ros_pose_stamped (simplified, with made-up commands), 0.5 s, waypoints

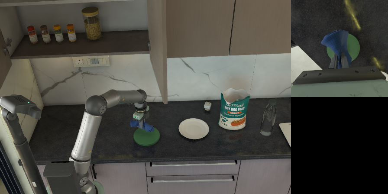R 450 -316 103, 0 0 -100, 87 -49 0, 10. Camera -1010 -435 1452, 79 5 -61, 2 -100 -5
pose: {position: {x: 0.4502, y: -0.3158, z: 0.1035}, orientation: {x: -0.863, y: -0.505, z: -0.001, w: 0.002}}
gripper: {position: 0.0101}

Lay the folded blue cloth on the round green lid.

pose: {position: {x: 0.4448, y: -0.3307, z: 0.0911}, orientation: {x: -0.853, y: -0.522, z: 0.000, w: -0.001}}
gripper: {position: 0.0061}
